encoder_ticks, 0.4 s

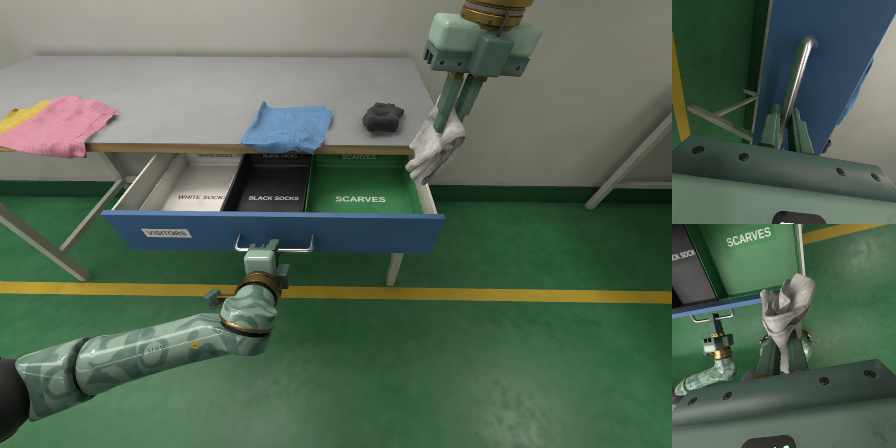R joints 138 28 -105 75 -99 112 7, 625 -161 318, -1 8 -100, 3 -100 -8, 11. L joints 56 36 -76 115 1 -89 20, 602 130 47, 93 0 -37, 37 0 93, 12. Torso joints 125. Base. Head 0 48. Camera 253 0 515, 67 0 -75, 0 -100 0
3621,2362,851,2904,918,3323,2132,11,2684,2453,1189,3355,2062,1038,2278,12,125,0,0,2048,2048,2595

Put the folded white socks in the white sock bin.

3622,2362,850,2907,918,3323,2134,6,2672,2455,1188,3372,2058,1026,2281,0,125,0,0,2048,2048,2595
